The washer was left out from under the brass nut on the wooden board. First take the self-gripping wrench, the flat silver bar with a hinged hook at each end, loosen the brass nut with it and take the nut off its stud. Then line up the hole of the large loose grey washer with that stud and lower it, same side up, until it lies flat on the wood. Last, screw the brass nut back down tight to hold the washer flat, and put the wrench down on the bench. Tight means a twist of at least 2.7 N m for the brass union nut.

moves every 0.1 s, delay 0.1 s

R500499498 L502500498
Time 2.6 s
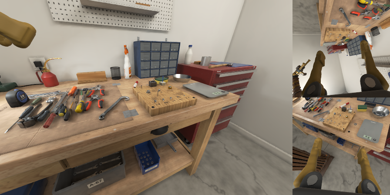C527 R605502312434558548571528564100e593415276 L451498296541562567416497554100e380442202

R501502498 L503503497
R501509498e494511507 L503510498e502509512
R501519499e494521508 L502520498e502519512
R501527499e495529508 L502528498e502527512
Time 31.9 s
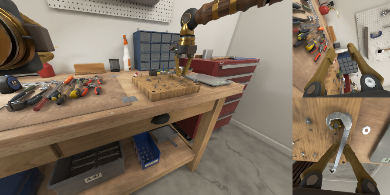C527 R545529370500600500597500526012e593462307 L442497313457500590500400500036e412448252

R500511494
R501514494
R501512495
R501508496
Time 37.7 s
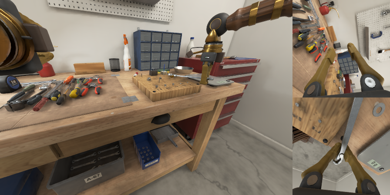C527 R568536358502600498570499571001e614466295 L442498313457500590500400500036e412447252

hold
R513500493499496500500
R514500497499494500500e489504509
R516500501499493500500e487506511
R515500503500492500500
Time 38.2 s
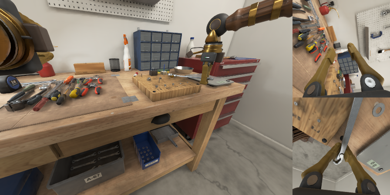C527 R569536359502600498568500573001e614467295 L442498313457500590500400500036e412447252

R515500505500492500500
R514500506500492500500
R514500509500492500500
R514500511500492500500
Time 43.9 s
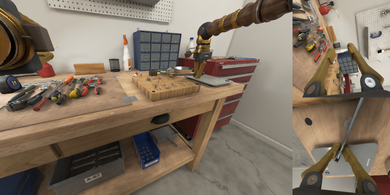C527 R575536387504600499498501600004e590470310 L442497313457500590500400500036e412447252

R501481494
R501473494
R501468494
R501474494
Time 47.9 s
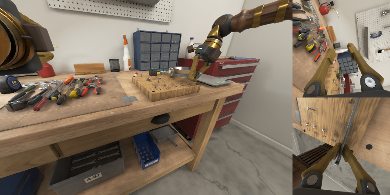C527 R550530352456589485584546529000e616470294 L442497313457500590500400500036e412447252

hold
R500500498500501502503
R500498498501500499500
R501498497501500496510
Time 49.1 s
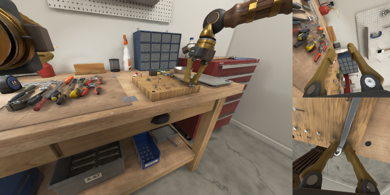C527 R549533352480598494594521526026e612465296 L442497313456500590500400500036e412448252

R503500499505500485500
hold
hold
hold
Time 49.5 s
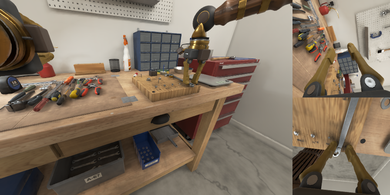C527 R550533352499600500596501527026e608463299 L442498313457500590500400500036e412448253

hold
R499486505500500500506
R498475515
R494471531500501500500
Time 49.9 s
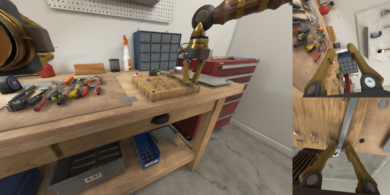C527 R549530354500600500596500527032e606461300 L442498313457500590500400500036e412448253

R491476544
R490484549
R491491545500501500500
R494496529
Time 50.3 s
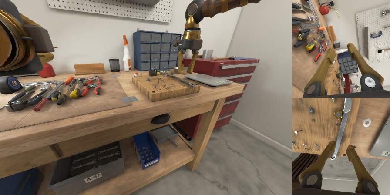C527 R547525367500600499597500526032e598459304 L442498313456500590500400500036e412448252

R497498514
hold
hold
hold
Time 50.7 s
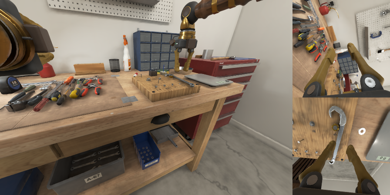C527 R546524373500600499597500525032e591459308 L442498313457500590500400500036e412448253

hold
hold
R499508494500500500496
R497516492
R496523491
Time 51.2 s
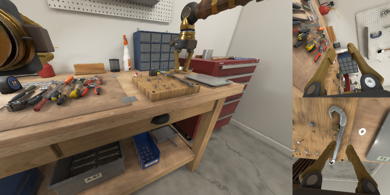C527 R545526372500600500597500526028e591460308 L442498313457500590500400500036e412448253

R497523492500499500500
R498519493
R499515495
R500510496
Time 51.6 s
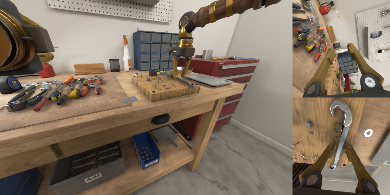C527 R544533371500600500596500526028e591463308 L442498313457500590500400500036e412448253

R501505497
hold
hold
R502500497500500499472
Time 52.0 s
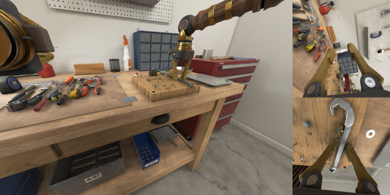C527 R544534371500600500596500527028e591463309 L442498313457500590500400500036e412448253

hold
R501501498
hold
hold
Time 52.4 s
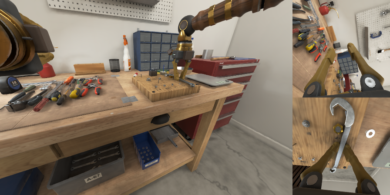C527 R544535371500600500596500527012e591463309 L442498313457500590500400500036e412448253

hold
R500497497
R497483495
R491467492
R480454486501498500500
R470451479500495501500
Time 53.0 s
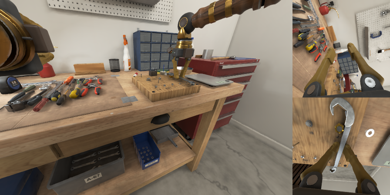C527 R543531370501600500596500526012e591461308 L442498313457500590500400500036e412448252

R464456476500489500500
R463464475500483500500
R462471475500478500500
R462476475500475500500
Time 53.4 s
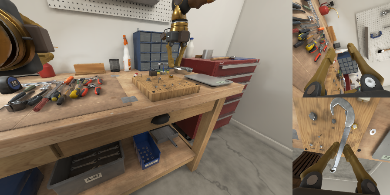C527 R532517364500600500593500536012e588454308 L442498313456500590500400500036e412448252

R461478474500474500500
R461480474500474500500
R460482473500475500500
R460483473500475501500 L503499499500501500500
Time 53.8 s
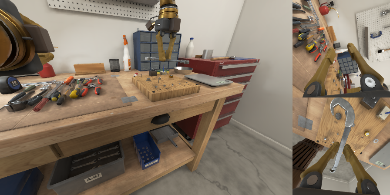C527 R518509356501600500577499563012e580450308 L442498313456500590500400500036e412448252

R459485473500474501500e460502507 L516499500500506500500
R459486473500474501500 L530499501500513500500
R459488473500474500500 L543500502500518500500
R459488473500475500500 L550499503501521500500
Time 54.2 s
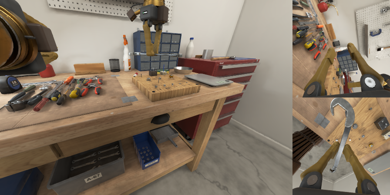C527 R506505349500600500559500581012e574448309 L446497313462500592500400500036e413447253

R458488472500475500500 L553500503500523500500
R458489472500475500500 L554500504500524500500
R458490472500475501500 L555500505500524500500e510495504
R458490472500477501500 L554499506500524500500
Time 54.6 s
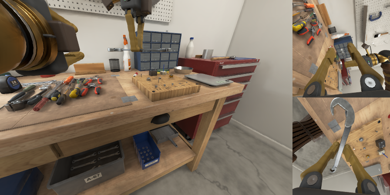C527 R490501340501600500530499595012e561445309 L464497315488500599500400500036e418445255

R461491474500484501500 L551499507500520500500
R465493477500491500500 L545499507500516500500
R477495483 L532499504500510500500
R488497490 L518499502
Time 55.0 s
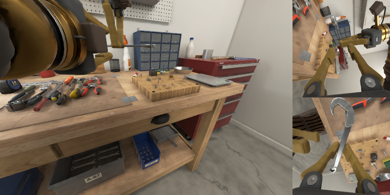C527 R477499333500600500513500599012e550444308 L480498317509500600500400500036e423444257

hold
R500498497
hold
hold
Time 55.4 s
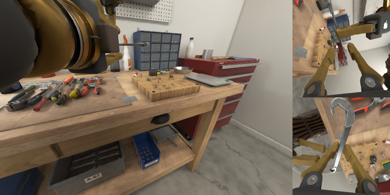C527 R475498331500600500513500599012e549444307 L482498318512500599500400500036e424444257

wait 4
L502499508
L503499518
L504499527
L505499530
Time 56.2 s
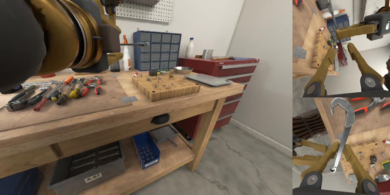C527 R475498331500600500513500599012e550444307 L483498320512500599500400500036e424444257

L504499527
L504499521
L503499513
hold
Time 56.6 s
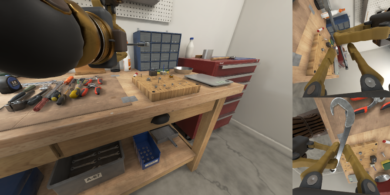C527 R475498331500600500513500599012e550444307 L484497330512500599500400500036e426445258

L501499501
hold
hold
L501499498500500500464
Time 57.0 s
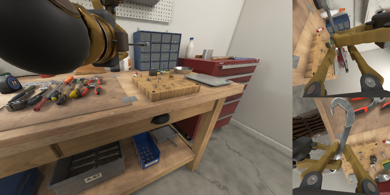C527 R475498331500600500513500599012e550444307 L484497332512500599500400500036e426446258

hold
hold
hold
hold
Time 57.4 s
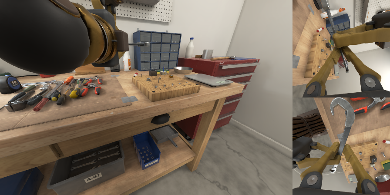C527 R475498331500600500513500599012e550444307 L484497332512500599500400500004e426445258

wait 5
R501500498500500500518
hold
hold
hold
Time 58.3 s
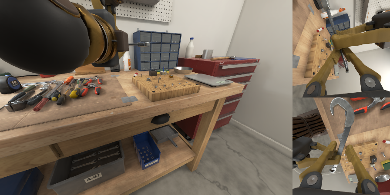C527 R475498331500600500513500599030e550444307 L484498331512500599500400500004e426446258

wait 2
R502490500
R505474504
R514461513
R526458523500501501500
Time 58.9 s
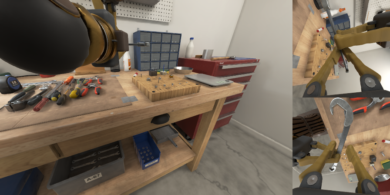C527 R476496332501600500513500599030e550443307 L484498331512500599500400500004e426446258

R535466530500506501500 L494499495500497500500
R539478533501513502500 L480499490500491500500
R539491532502520502500 L465499484500485500500
R539499531503524502500 L454499478501481500500
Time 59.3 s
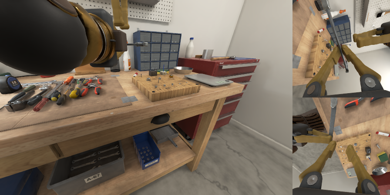C527 R486484342499600500521500598030e557440306 L480498330507500600500400500004e424445258

R538506530503525502500 L449499476501478501500
R538510530503525502500 L447499474500476501500
R537515529503526502470 L446499473500475501500
R536518528503526503500 L445499472500475500500
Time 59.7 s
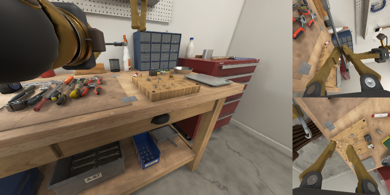C527 R498486353497600504547498588030e566441307 L464497323483500599500400500004e420446256

R536521527503526503500 L447499472500477500500
R535524526503525503500 L449499473500481500500
R533527525503525502500 L460500477500486500500
R531530523503525502500 L475500485
